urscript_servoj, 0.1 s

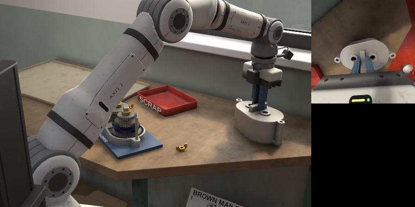R joints 42 43 65 0 71 8, 558 -444 92, 0 0 -100, -76 -65 0, 14. Torso joints 342. Camera -571 -336 573, 90 16 -40, 18 -98 0
servoj([0.7279, 0.7587, 1.1326, -0.0021, 1.2466, 0.1404])
rq_move(223)
set_torso([0.342])

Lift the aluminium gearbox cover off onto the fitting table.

servoj([0.7258, 0.7580, 1.1418, -0.0036, 1.2378, 0.1428])
rq_move(255)
